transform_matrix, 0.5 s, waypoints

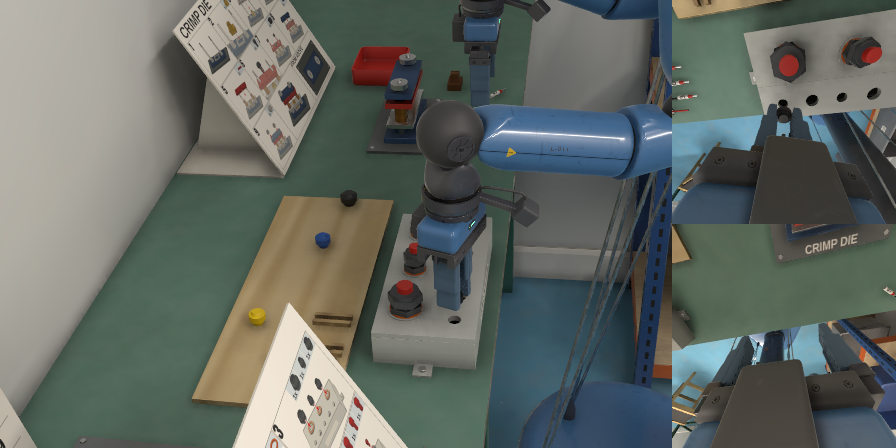R 315 -159 130, 0 0 -100, 0 -100 0, 94. L 307 326 86, 0 -1 -100, -30 -95 0, 21. Base. Camera 181 1307 857, 22 -80 -55, -97 -21 -8
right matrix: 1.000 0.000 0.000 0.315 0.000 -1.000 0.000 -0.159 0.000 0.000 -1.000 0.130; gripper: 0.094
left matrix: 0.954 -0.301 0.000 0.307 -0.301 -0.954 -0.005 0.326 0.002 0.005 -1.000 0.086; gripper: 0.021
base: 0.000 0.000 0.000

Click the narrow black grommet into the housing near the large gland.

right matrix: 1.000 0.000 0.000 0.315 0.000 -1.000 0.000 -0.158 0.000 0.000 -1.000 0.130
left matrix: 0.954 -0.301 0.000 0.307 -0.301 -0.954 -0.001 0.326 0.000 0.001 -1.000 0.070; gripper: 0.000
